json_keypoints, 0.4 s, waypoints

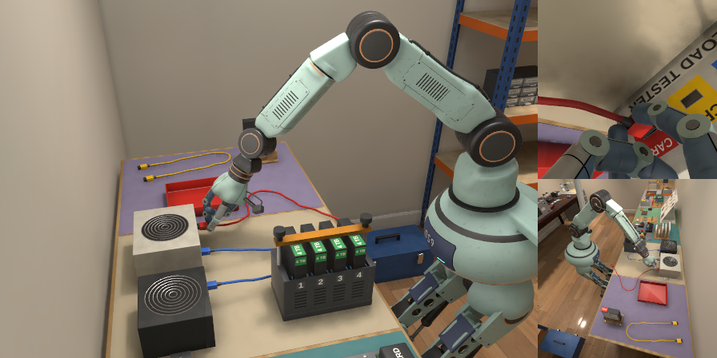R 626 -121 55, 50 -2 -86, 84 27 48, 21, tips 0 28 101, 12 6 147, -14 -2 145. Base. Camera 688 898 757, -18 -85 -49, -98 22 -2
{"arm": {"points": [565.6, -118.7, 158.9, 608.6, -126.5, 45.3, 643.0, -115.4, 65.0], "thumb": [0.0, 27.9, 101.2], "index": [12.3, 6.2, 146.7], "middle": [-14.0, -2.1, 144.7]}, "base": [0.0, 0.0, 0.000]}

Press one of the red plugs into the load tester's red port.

{"arm": {"points": [568.0, -110.9, 157.9, 612.5, -124.7, 45.6, 645.3, -112.8, 64.1], "thumb": [0.0, 26.9, 99.6], "index": [11.3, 7.0, 146.4], "middle": [-12.0, 6.4, 146.3]}, "base": [0.1, 0.0, 0.000]}
